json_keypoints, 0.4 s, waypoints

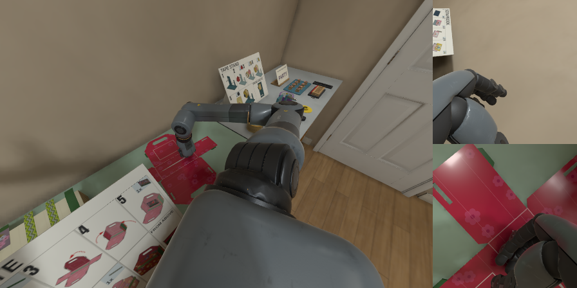R 416 -446 29, 73 -23 -64, -62 19 -76, 11, tips 17 32 123, 25 61 124, 6 58 124, -13 40 66. L 564 165 464, 80 -58 17, -60 -79 14, 96, tips 17 13 122, 29 -106 123, 6 -107 125, -18 -107 121. Base. Head -68 47. Camera 80 -73 563, 26 -63 -73, -93 -38 0
{"right": {"points": [328.9, -418.9, 106.0, 426.0, -449.2, 40.5, 406.9, -443.3, 16.8], "thumb": [17.1, 32.3, 123.5], "index": [24.8, 61.4, 124.5], "middle": [5.6, 58.3, 123.6], "ring": [-13.1, 40.2, 66.5]}, "left": {"points": [468.2, 234.6, 443.5, 529.0, 119.5, 472.3, 598.7, 210.8, 456.4], "thumb": [16.8, 12.6, 122.0], "index": [29.1, -106.0, 123.5], "middle": [5.6, -106.9, 124.6], "ring": [-18.0, -107.0, 121.0]}, "base": [0.0, 0.0, 0.000], "head": [-1.181, 0.823]}

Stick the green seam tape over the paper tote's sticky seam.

{"right": {"points": [294.7, -430.4, 103.0, 386.3, -477.2, 38.6, 365.8, -466.9, 11.6], "thumb": [17.2, 32.1, 123.5], "index": [24.6, 61.7, 124.5], "middle": [5.6, 67.1, 126.4], "ring": [-13.1, 40.2, 66.6]}, "left": {"points": [468.7, 234.0, 443.4, 529.6, 119.0, 472.2, 599.3, 210.3, 456.3]}, "base": [-0.2, 0.0, -0.001], "head": [-1.170, 0.824]}
